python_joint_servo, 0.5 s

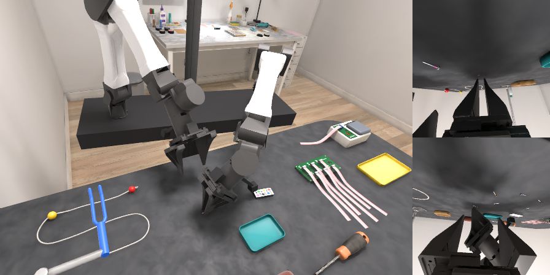R joints 36 4 137 -7 103 12, 389 -98 74, 70 23 -67, -32 95 0, 73. L joints 35 52 74 14 61 -32, 502 -83 20, 18 -72 -67, 97 23 1, 12. Camera 815 -232 548, -72 28 -63, 29 95 9
right.servo_j([0.627, 0.066, 2.389, -0.122, 1.796, 0.208])
right.gripper.move(0.073)
left.servo_j([0.605, 0.915, 1.292, 0.247, 1.058, -0.555])
left.gripper.move(0.012)

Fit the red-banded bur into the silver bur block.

left.servo_j([0.605, 0.916, 1.301, 0.254, 1.061, -0.555])
